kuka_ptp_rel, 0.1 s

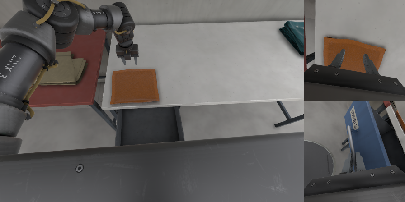R joints -37 21 -50 108 13 -9 -72, 151 -24 699, 59 60 -54, 69 -2 73, 12. L joints 95 -4 -129 54 -55 19 -26, 671 80 902, 14 0 -99, -2 -100 0, 55. Torso joints 770. Base. Camera 116 -5 1447, 47 -4 -88, -7 -100 0

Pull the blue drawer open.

R: PTP_REL {A1 -0.27, A2 0.01, A3 -0.09, A4 -0.07, A5 0.14, A6 0.28, A7 -0.17}
R: GRIP(0.0)
L: PTP_REL {A1 -0.02, A2 -0.02, A3 -0.02, A4 -0.07, A5 0.00, A6 0.04, A7 -0.02}
